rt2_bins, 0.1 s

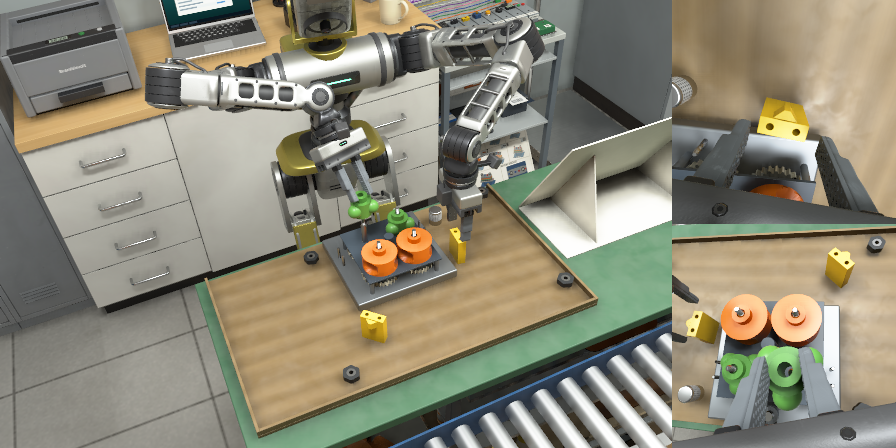R 422 -40 205, 55 21 -81, 36 -93 0, 27. L 482 154 101, 0 0 -100, 100 1 0, 59. Base. Camera 1457 -288 1065, -74 14 -66, 26 96 -9

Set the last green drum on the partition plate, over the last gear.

0 128 128 128 128 128 128 217 128 128 128 128 128 128 118 128 128 128
